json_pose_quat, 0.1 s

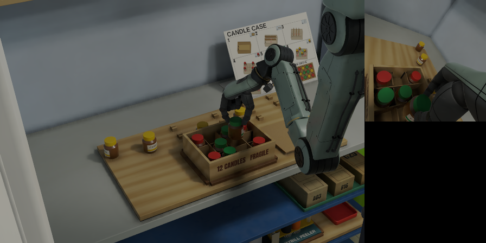R 524 -135 986, 0 2 -100, 88 48 1, 20, tips 20 30 149, 20 84 150, 8 54 76, -13 51 68. Base. Camera -394 895 1860, 64 -55 -54, -68 -74 -5
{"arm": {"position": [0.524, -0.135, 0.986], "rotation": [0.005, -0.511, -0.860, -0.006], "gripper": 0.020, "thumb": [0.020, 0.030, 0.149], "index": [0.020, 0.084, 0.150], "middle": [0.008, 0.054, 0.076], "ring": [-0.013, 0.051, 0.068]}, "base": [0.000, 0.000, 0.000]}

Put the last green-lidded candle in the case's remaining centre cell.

{"arm": {"position": [0.523, -0.135, 0.963], "gripper": 0.005, "thumb": [0.021, 0.044, 0.146], "index": [0.022, 0.069, 0.147], "middle": [0.008, 0.053, 0.076]}}
